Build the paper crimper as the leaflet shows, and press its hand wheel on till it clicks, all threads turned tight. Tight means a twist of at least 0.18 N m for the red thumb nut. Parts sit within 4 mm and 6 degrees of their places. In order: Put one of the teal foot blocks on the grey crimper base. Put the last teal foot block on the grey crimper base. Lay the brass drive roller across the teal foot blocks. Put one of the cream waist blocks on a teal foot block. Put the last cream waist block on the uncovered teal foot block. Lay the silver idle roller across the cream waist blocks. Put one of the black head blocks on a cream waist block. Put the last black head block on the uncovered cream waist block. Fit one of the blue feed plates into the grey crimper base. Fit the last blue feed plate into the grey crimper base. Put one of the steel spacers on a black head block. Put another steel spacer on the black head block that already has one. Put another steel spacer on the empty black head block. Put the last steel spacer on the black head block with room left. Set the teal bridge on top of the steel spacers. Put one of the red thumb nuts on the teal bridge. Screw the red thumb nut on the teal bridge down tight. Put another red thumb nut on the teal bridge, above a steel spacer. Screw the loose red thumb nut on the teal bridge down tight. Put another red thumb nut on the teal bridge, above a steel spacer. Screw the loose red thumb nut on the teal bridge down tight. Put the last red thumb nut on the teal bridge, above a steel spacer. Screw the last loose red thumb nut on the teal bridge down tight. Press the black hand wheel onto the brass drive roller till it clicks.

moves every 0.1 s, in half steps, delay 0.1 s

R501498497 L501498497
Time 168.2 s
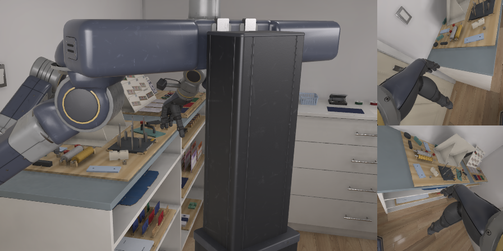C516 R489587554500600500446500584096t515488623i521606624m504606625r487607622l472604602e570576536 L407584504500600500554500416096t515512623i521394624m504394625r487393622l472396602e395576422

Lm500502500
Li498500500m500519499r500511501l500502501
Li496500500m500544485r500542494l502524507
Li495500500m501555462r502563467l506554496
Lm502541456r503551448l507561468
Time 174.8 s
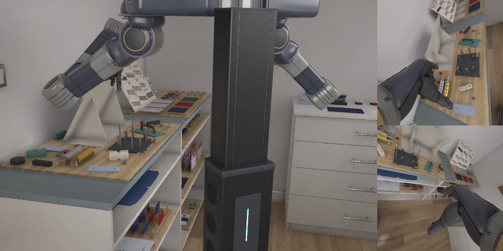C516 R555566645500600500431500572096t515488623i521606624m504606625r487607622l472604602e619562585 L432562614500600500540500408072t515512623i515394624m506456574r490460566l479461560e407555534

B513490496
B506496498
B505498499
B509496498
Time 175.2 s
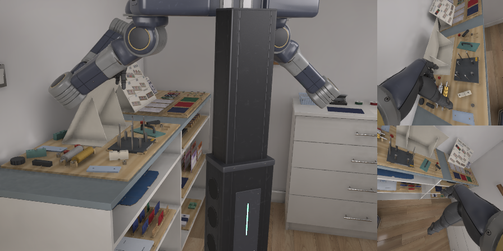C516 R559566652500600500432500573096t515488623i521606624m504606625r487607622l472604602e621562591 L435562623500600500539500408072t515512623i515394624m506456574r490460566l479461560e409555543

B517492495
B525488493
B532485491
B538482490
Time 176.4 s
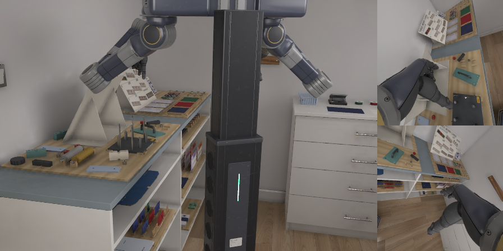C516 R574566704500600500440500580096t515488623i521606624m504606625r487607622l472604602e631562637 L448562686500600500529500404072t515512623i515394624m506456574r490460566l479461560e414555610

B553475485
B550477486
B545479488
B540481489
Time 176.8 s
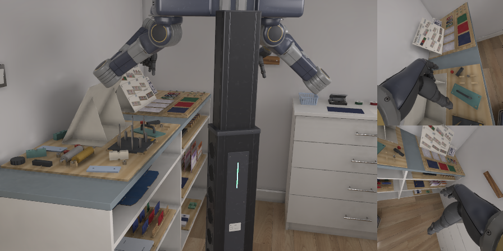C516 R584566730500600500444500583096t515488623i521606624m504606625r487607622l472604602e637562658 L457562718500600500525500403072t515512623i515394624m506456574r490460566l479461560e419555640

B535483490
B529487492
B522490494
B514493496
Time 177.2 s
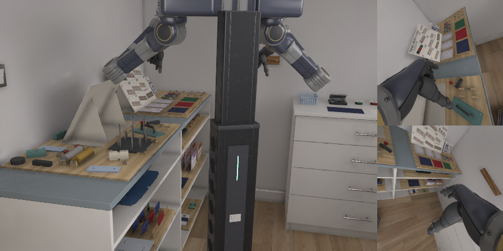C516 R591566744500600500446500584096t515488623i521606624m504606625r487607622l472604602e641562672 L463562736500600500522500402072t515512623i515394624m506456574r490460566l479461560e424555661

B506497498
hold
hold
hold
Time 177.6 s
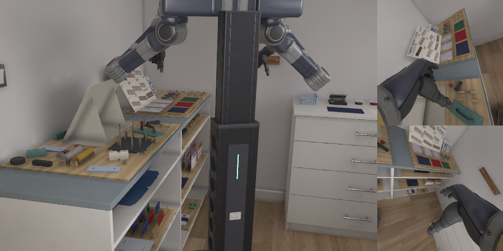C516 R592566746500600500446500584096t515488623i521606624m504606625r487607622l472604602e643562675 L464562739500600500521500402072t515512623i515394624m506456574r490460566l479461560e425555666

hold
hold
hold
hold
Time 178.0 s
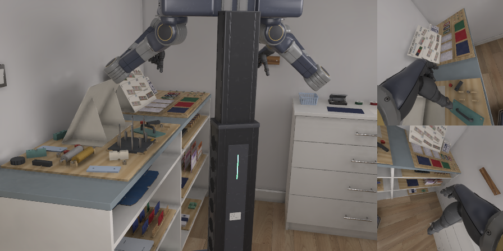C516 R592566746500600500446500584096t515488623i521606624m504606625r487607622l472604602e643562675 L464562739500600500521500402072t515512623i515394624m506456574r490460566l479461560e425555666

hold
hold
L485498492498498501500
L467496487496496499500t500496501i500504501
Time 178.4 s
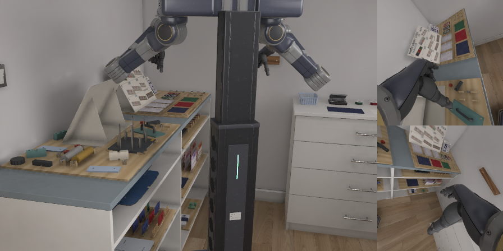C516 R592566746500600500446500584096t515488623i521606624m504606625r487607622l472604602e643562675 L464562739500600500521500402072t515512623i515394624m506456574r490460566l479461560e425555666

L439490479493492498500t500495501
L413486468491490499500i500504501
L395486459489488499500t500495501i500506501e477484446
L384484456489486497500t500485503i500516503m500500498r500499498l500500498
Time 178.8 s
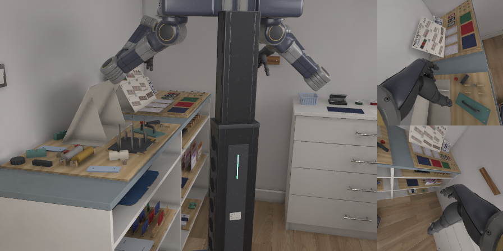C516 R592566746500600500446500584096t515488623i521606624m504606625r487607622l472604602e642562675 L449560733501600494528494404065t515507624i516399625m506456574r490460566l479461560e422554659

L381482455487484498500t500494501i500506501m500501500r500499499l500500499
L381484455487484498500t500487501i500511501m500500498r500499498l500500498e480472456
L382484457487484498500t500483500i500516500m500500497r500500497l500500497e471452448
L382484457487484498500t500507499i500493499m500500501r500500501l500500501e474448456
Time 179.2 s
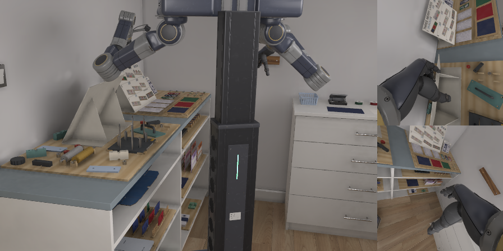C516 R591566746500600500446500584096t515488623i521606624m504606625r487607622l472604602e642562675 L422557724505599484539484409045t515495626i516412627m506456573r490459565l479461558e418550648

L382484457489486497500e482458470
L382486457489486497500t500515498i500485498l500500502e487466479
L386494458489486497500l500500501e489468485
L391504458489486497500e489470493
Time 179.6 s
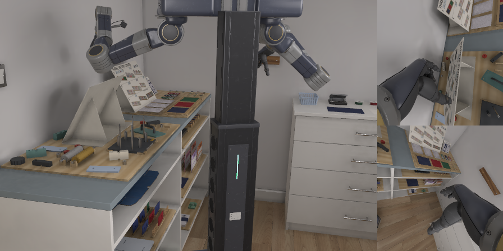C516 R591566746500600500446500584096t515488623i521606624m504606625r487607622l472604602e642562675 L396554714510597476548474416058t515503625i515404626m506457574r490460566l479461559e413540640

L403512463489486497500e492476496
L417516469491488499500
L441514479494492500500
L467510487
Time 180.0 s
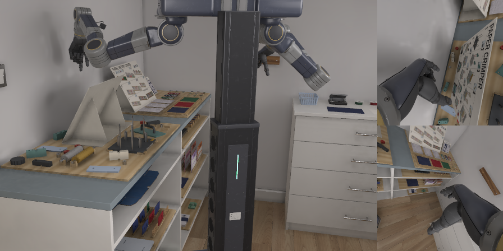C516 R591566746500600500446500584096t515488623i521606624m504606625r487607622l472604602e643562675 L377556707515594470554467422059t515504624i515403625m506457574r490460566l479461560e411534639

L487504493498498501500
hold
hold
hold
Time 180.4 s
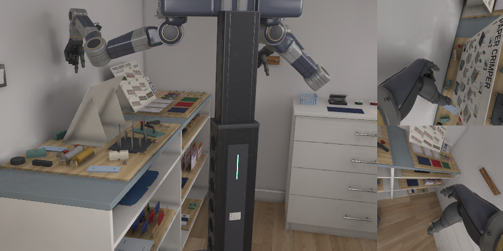C516 R591566746500600500446500584096t515488623i521606624m504606625r487607622l472604602e643562675 L373558706516594469555465424059t515504624i515403625m506457574r490460566l479461560e411533640

L501498497
Le497486490
L502498499e493462477
Le492450473
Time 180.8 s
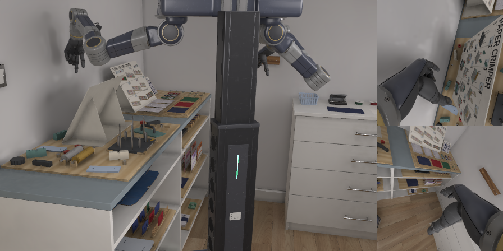C516 R591566746500600500446500584096t515488623i521606624m504606625r487607622l472604602e643562675 L373558706516594469555465424059t515504624i515403625m506457574r490460566l479461560e411532639

Le494444473
Le496440474
Le499432475
Le502430480
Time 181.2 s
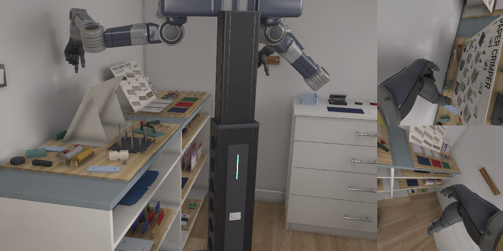C516 R591566746500600500446500584096t515488623i521606624m504606625r487607622l472604602e643562675 L373558706516594469555465424059t515504624i515403625m506457574r490460566l479461560e409520633

Le504434486
Le507414489
Le512384490
Le513418500
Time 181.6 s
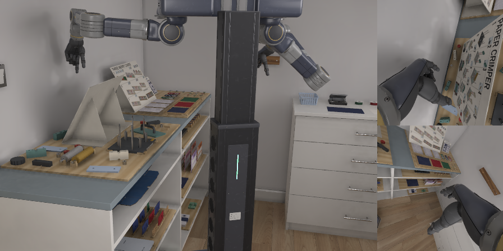C516 R591566746500600500446500584096t515488623i521606624m504606625r487607622l472604602e642562675 L373558706516594469555465424059t515504624i515403625m506457574r490460566l479461560e410507631

Le509458501
Le505478503
hold
hold
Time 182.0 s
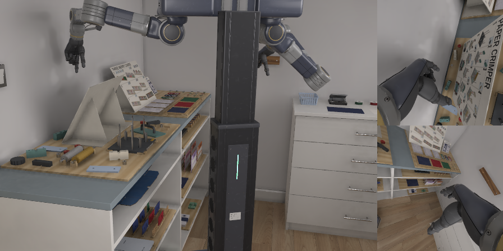C516 R591566746500600500446500584096t515488623i521606624m504606625r487607622l472604602e642562675 L373558706516594469555465424059t515504624i515403625m506457574r490460566l479461560e411495631

L501498497
L501500496503498501500
L500508492503492501500
L498518488504480501500
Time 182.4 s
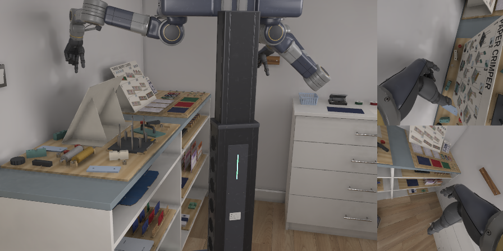C516 R591566746500600500446500584096t515488623i521606624m504606625r487607622l472604602e642562675 L373558706516594470557466425059t515504624i515403625m506457574r490460566l479461560e412495631

L492540480509462501500
L487560471513444502500
L485572465515432502500e505514469
L484578461517426501500
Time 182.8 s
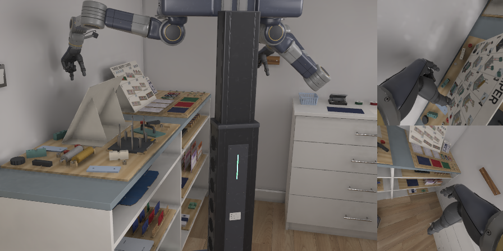C516 R591566746500600500446500584096t515488623i521606624m504606625r487607622l472604602e642562675 L371567702522596481575471441059t515504624i515403625m506457574r490460566l479461560e412498626

L484578461518424503500
L484578461516424505500
L483574459515424508500e500522492
L479570458514424510500e497520503
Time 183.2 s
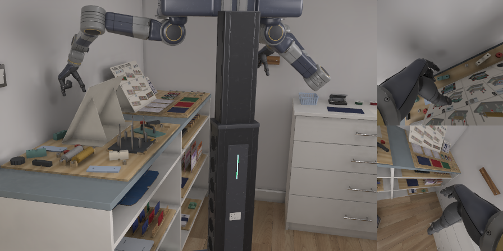C516 R591566746500600500446500584096t515488623i521606624m504606625r487607622l472604602e642562675 L367584695524597506597477487059t515504624i515403625m506457574r490460566l479461560e413503620

L474564456512424513500
L470560457510424514500
L471558459509422514500e490546522
L473560467509424516500e490554535
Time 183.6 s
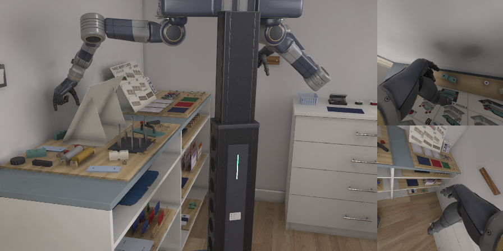C516 R591566746500600500446500584096t515488623i521606624m504606625r487607622l472604602e643562676 L360599687506597525590484541059t515504624i515403625m506457574r490460566l479461560e412510621

L475564480507428517500e488560556
L480564498504432513500
L485560511502446512500
L490554516499462509500
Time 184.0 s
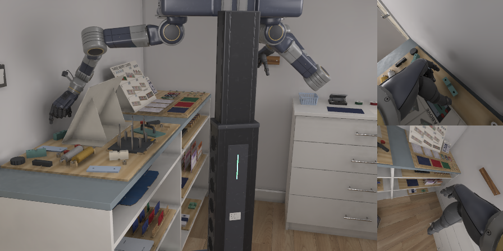C516 R591566746500600500446500584096t515488623i521606624m504606625r487607622l472604602e642562675 L353615683479594525553489584059t515504624i515403625m506457574r490460566l479461560e410523632

L493536513500478506500
L498520507
L501506502
L502500499500500500500
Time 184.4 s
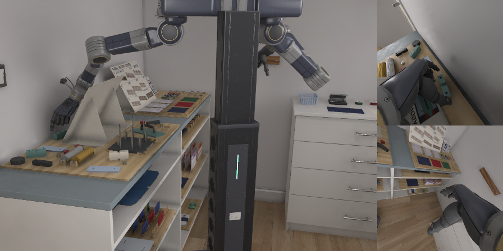C516 R591566746500600500446500584096t515488623i521606624m504606625r487607622l472604602e642562675 L351623686472594522541491591059t515504624i515403625m506457574r490460566l479461560e411532642

hold
hold
hold
hold
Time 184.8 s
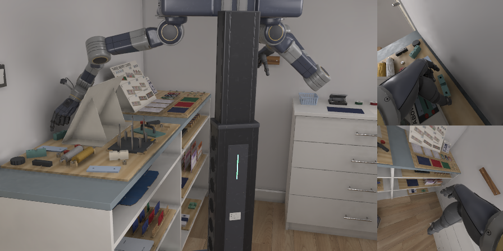C516 R591566746500600500446500584096t515488623i521606624m504606625r487607622l472604602e642562675 L351623686472594522541491591059t515504624i515403625m506457574r490460566l479461560e411532643

hold
L503496497
hold
hold
hold
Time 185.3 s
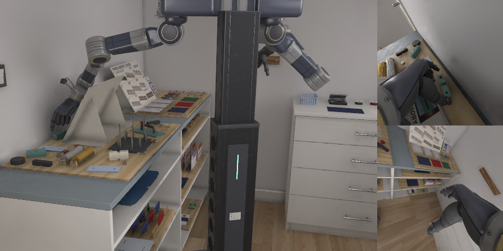C516 R591566746500600500446500584096t515488623i521606624m504606625r487607622l472604602e642562675 L351622686472594522541491591059t515504624i515403625m506457574r490460566l479461560e411532642

Le498494507
Le495480512
Le494470521
Le494466527
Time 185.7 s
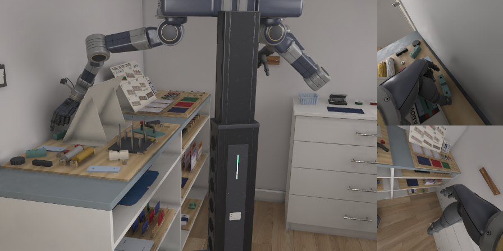C516 R591566746500600500446500584096t515488623i521606624m504606625r487607622l472604602e642562675 L351622685472594522541491591059t515504624i515403625m506457574r490460566l479461560e410530644

Le495466531
Le497470530
hold
Le500490513
